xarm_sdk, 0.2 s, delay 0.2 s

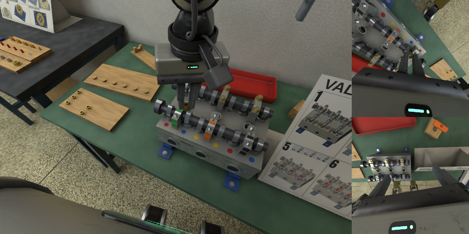R 468 -178 358, 0 0 -100, 0 -100 0, 110. L 337 53 217, 0 1 -100, -33 94 1, 12. Base. Head 14 53. Camera 111 18 470, 58 15 -80, 25 -97 0
right.set_servo_cartesian([468.3, -178.2, 358.5, 180.0, 0.0, 0.0])
right.set_gripper_position(850)
left.set_servo_cartesian([337.1, 53.2, 217.0, 179.6, 0.0, -160.5])
left.set_gripper_position(95)
base.move(0.0, 0.0, 0.0)
head.move(14.5, 53.4)

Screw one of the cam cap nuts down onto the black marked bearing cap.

right.set_servo_cartesian([468.2, -178.1, 358.6, 180.0, 0.0, 0.0])
left.set_servo_cartesian([344.4, -44.2, 237.8, 179.8, 0.0, -144.4])
left.set_gripper_position(3)
base.move(-0.3, 0.0, 0.0)
